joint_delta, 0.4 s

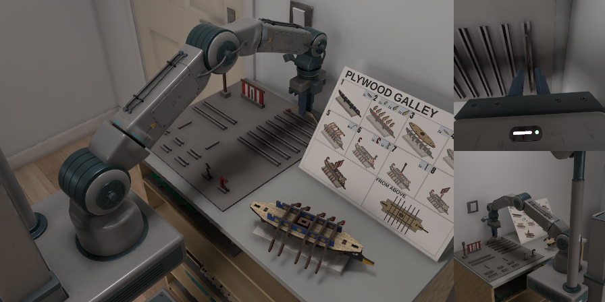R joints -2 60 -7 54 6 66 89, 743 -8 60, 0 0 -100, 100 -4 0, 20. Torso joints 528. Base. Camera -158 -674 840, 50 58 -65, 73 -68 -5

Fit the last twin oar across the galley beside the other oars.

R500501500500500499500480 B500500500
